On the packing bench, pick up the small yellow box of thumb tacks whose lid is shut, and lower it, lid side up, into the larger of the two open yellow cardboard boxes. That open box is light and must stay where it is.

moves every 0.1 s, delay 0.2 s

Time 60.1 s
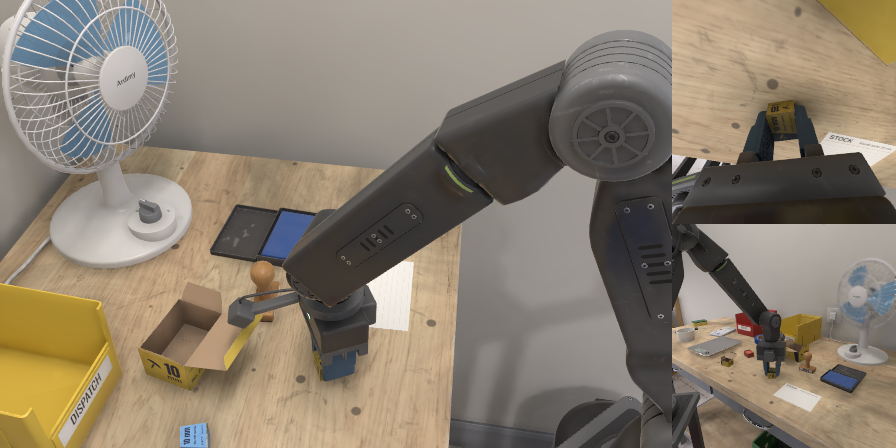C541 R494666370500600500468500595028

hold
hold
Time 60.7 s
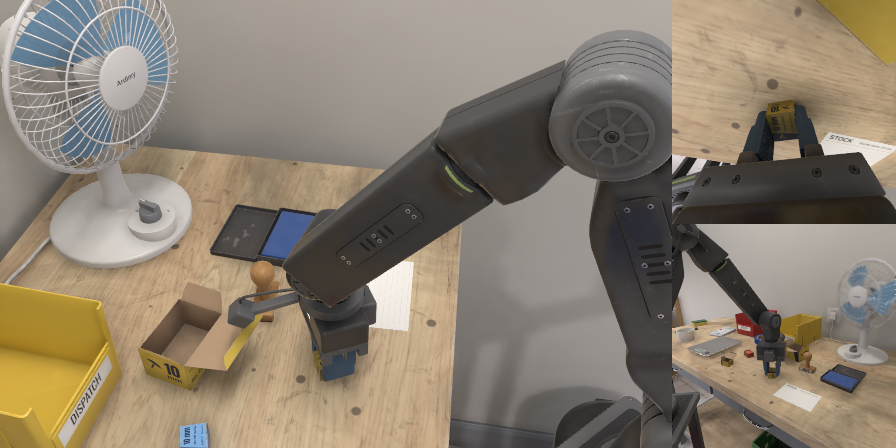C541 R494666370500600500468500595028

hold
hold
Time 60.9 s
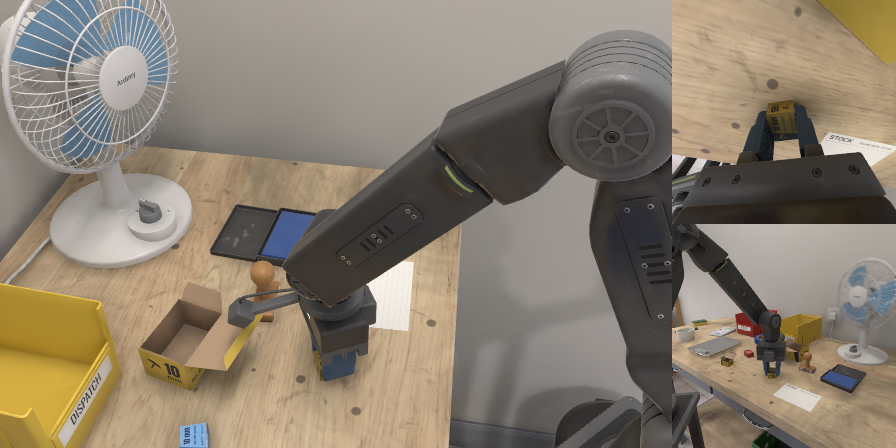C541 R494666370500600500468500595028

hold
hold
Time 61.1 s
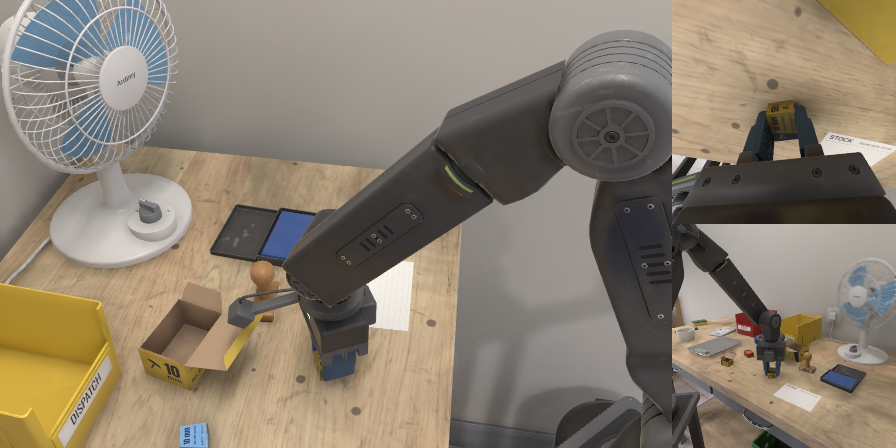C541 R494666370500600500468500595028

hold
R500499500
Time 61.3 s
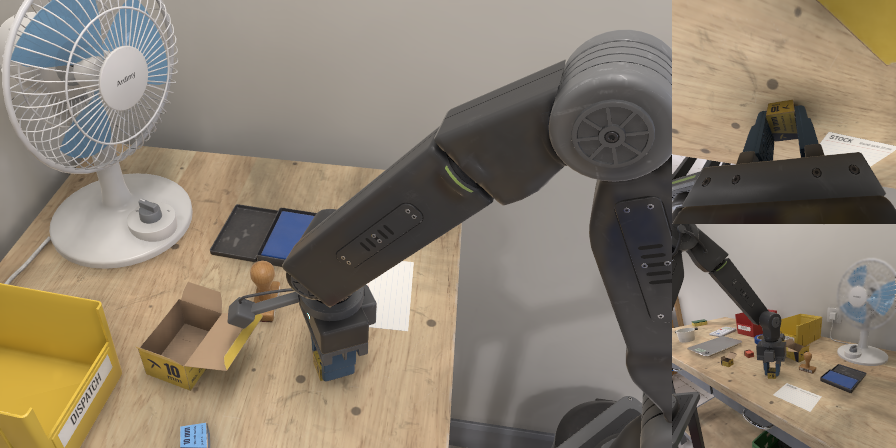C541 R494666370500600500468500595028

R500494500
R500488500
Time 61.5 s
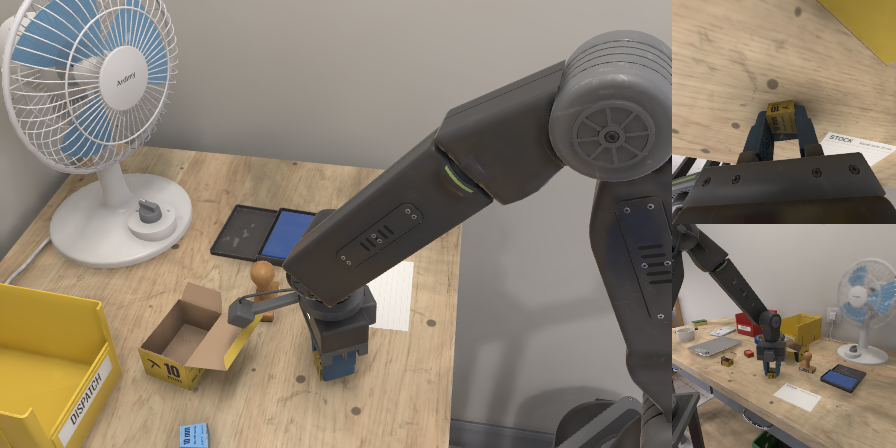C541 R494666370500600500468500595028

R499477500500502500500
R498466500500505500500
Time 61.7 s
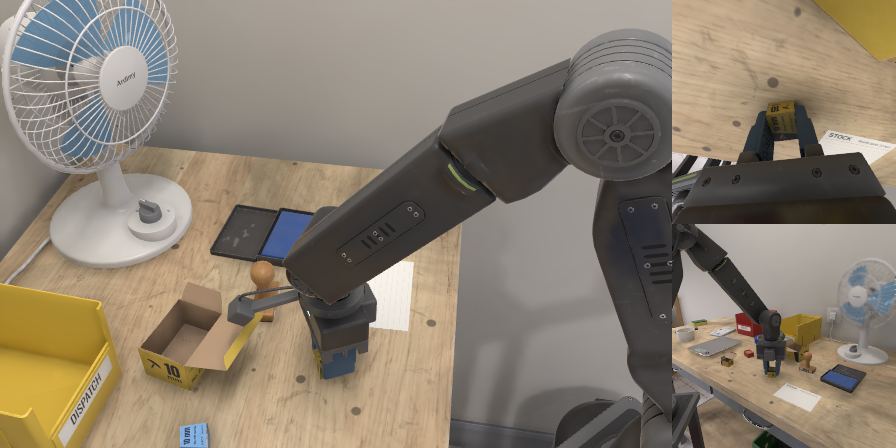C541 R494665370500600500468500595028

R492458501500508500500
R483455502500510500500
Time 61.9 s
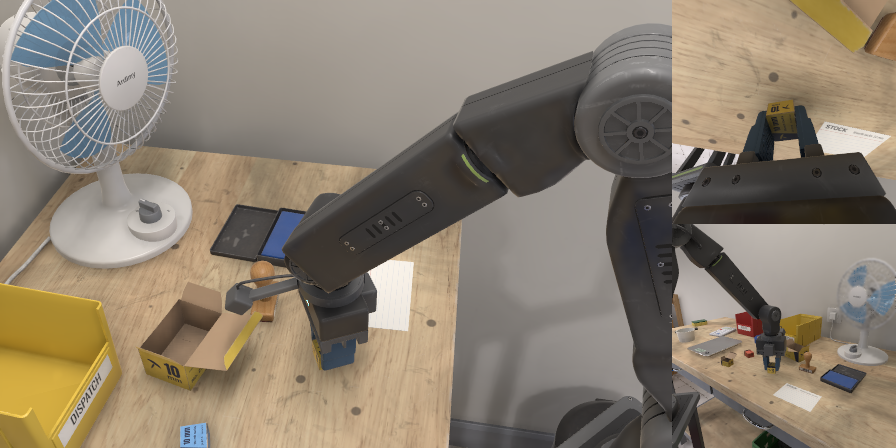C541 R493658370500600500470500595028

R470462503500511500500
R460473504500513500500
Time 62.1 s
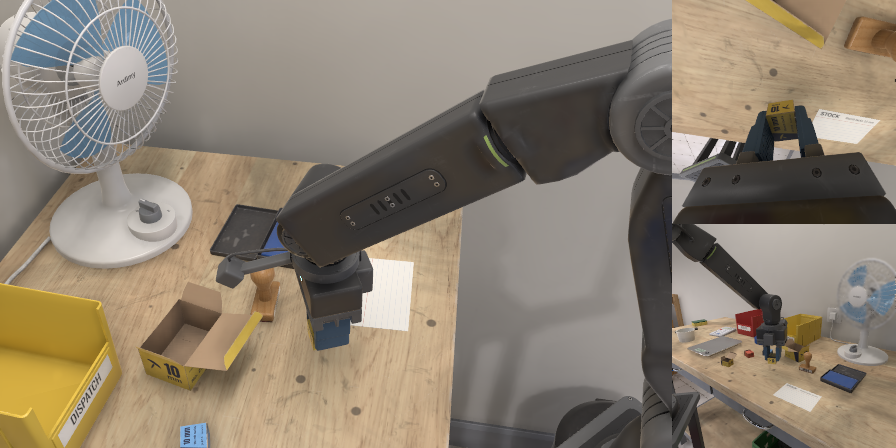C541 R491649371500600500476500597029

R452486505500514500500
R448495505500513500500
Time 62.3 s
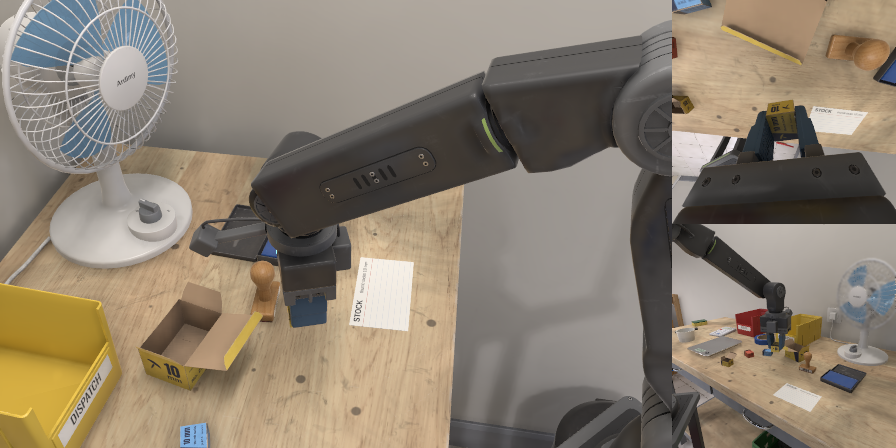C541 R484641371500600500484500599029

R447500506500512500500
R449502506500512500500
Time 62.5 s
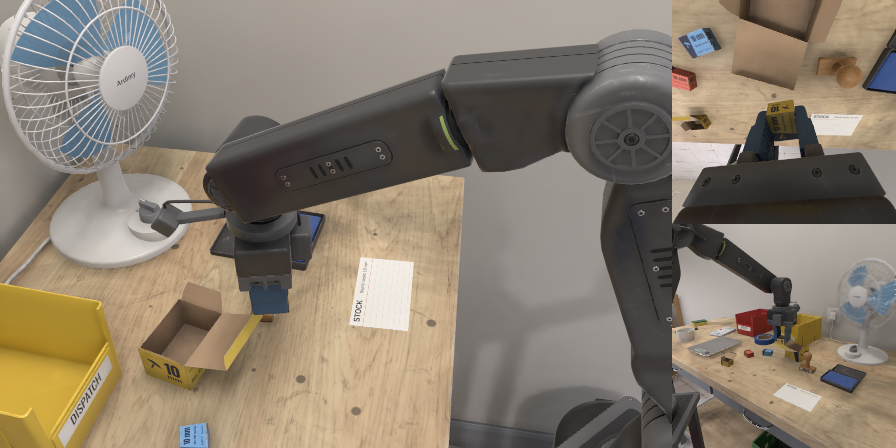C541 R474639373500600500495500600029

R454505505500511500500
R462508504500508501500
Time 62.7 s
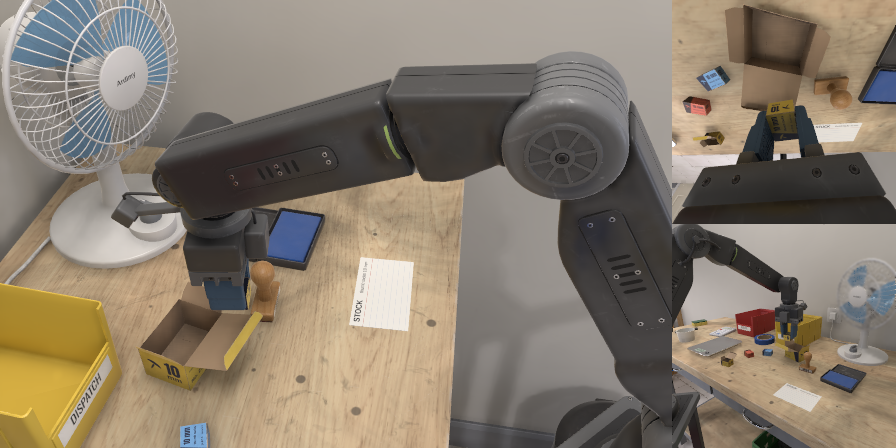C541 R463639374501600500503500600029

R475510503500505501500
R488510501500503501500
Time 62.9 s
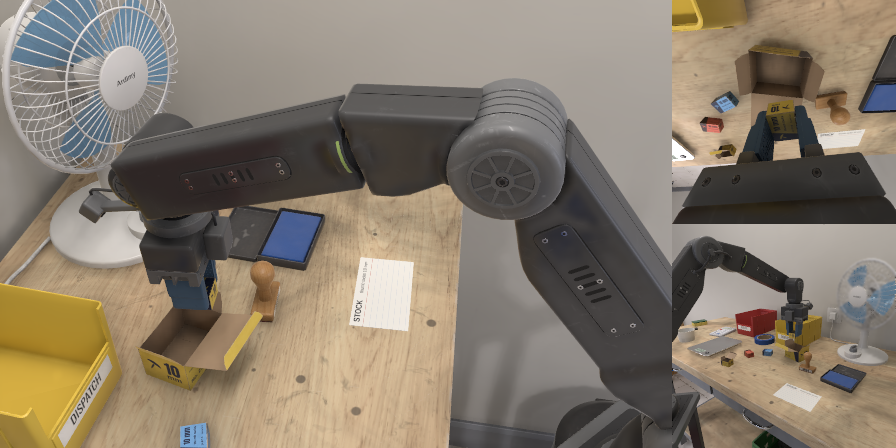C541 R453640375501600500511500599029

R496506500
R499502500
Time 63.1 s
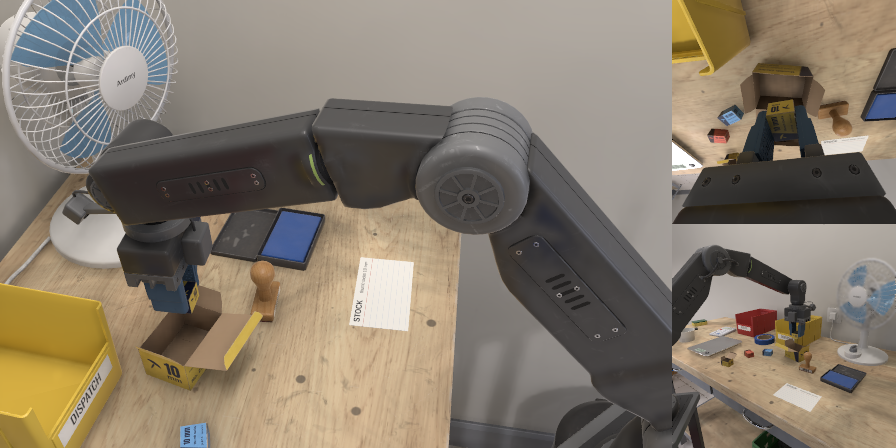C541 R449643375500600500514500599029

hold
hold
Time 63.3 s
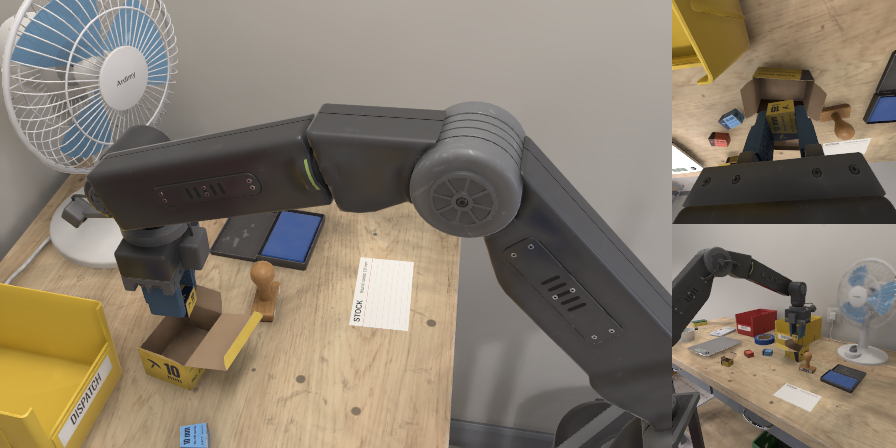C541 R448644375500600500515500599029

hold
hold
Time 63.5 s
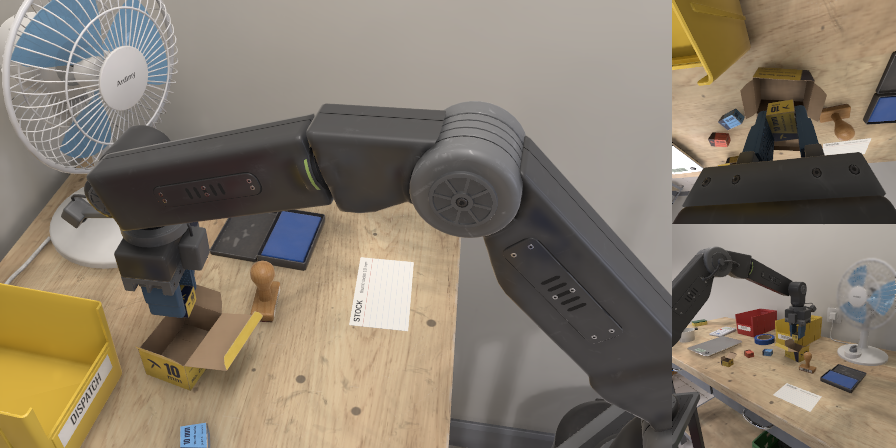C541 R448644375500600500515500599029

hold
hold
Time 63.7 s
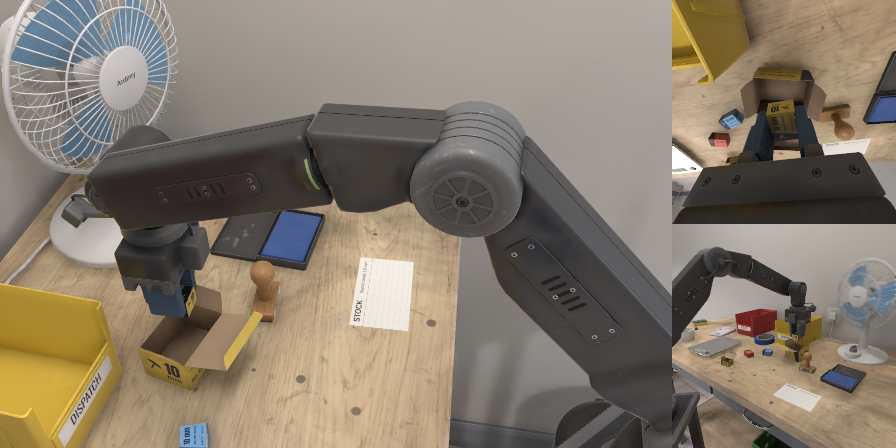C541 R448644375500600500515500599028

hold
hold
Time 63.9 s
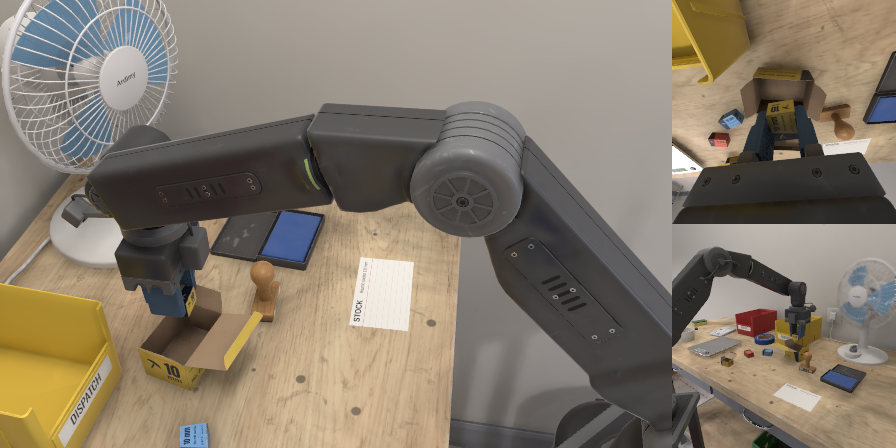C541 R448644375500600500515500599028

hold
hold
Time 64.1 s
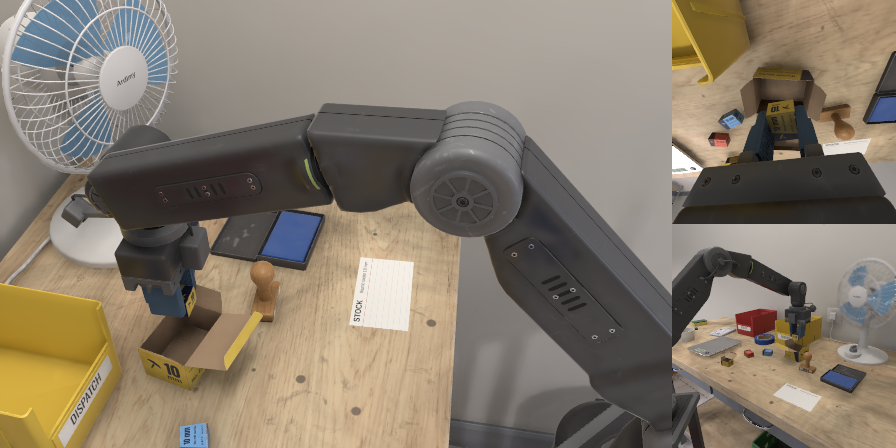C541 R448643375500600500515500599028

hold
hold
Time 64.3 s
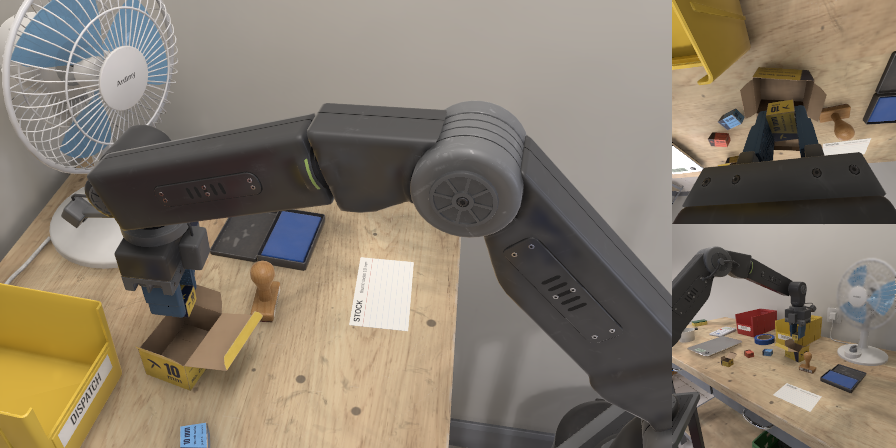C541 R448643375500600500515500599028

hold
hold
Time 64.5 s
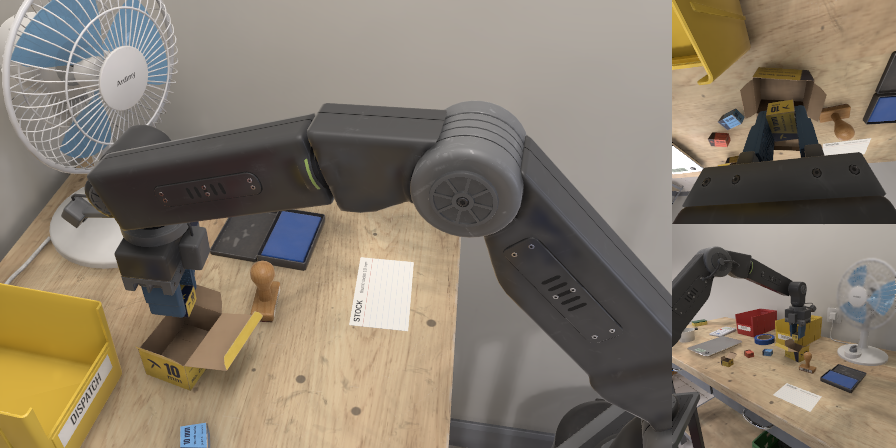C541 R448643375500600500515500599028

hold
hold
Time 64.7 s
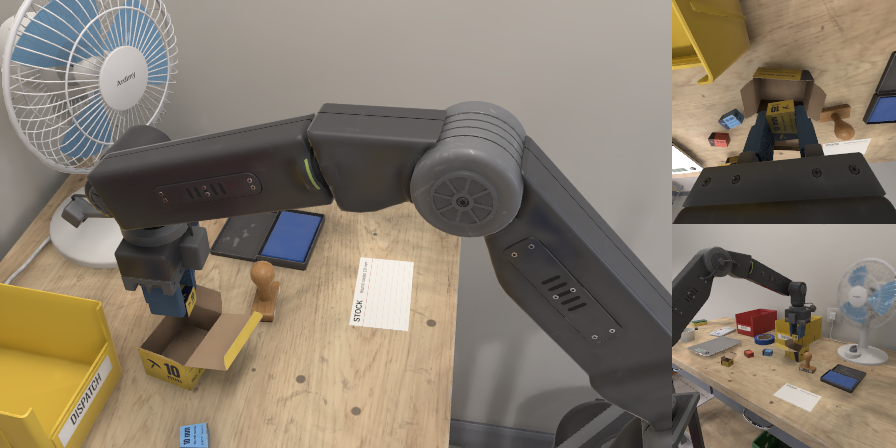C541 R448643375500600500515500599028

hold
hold
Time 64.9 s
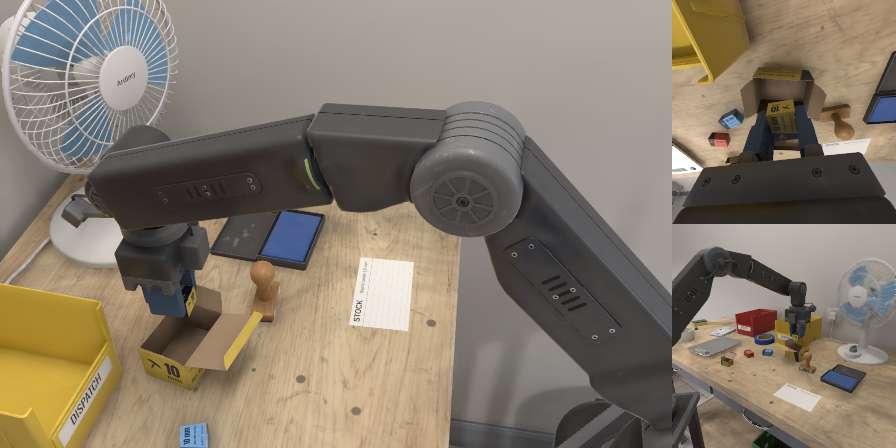C541 R448643375500600500515500599028

hold
hold
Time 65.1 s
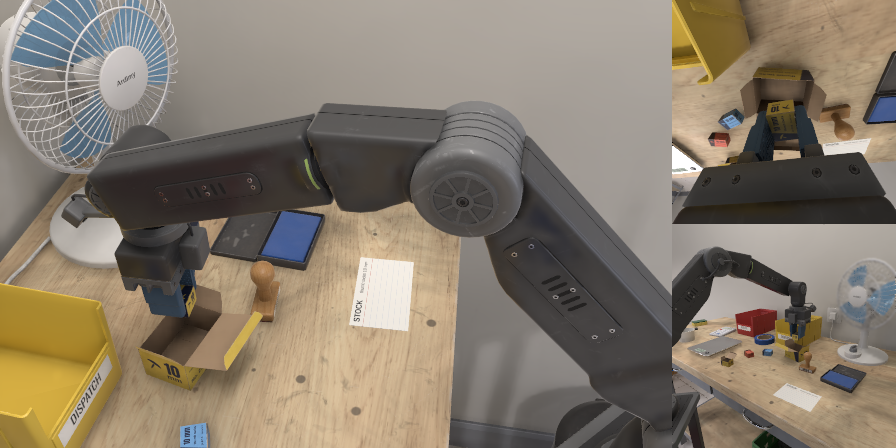C541 R448644375500600500515500599028

hold
hold
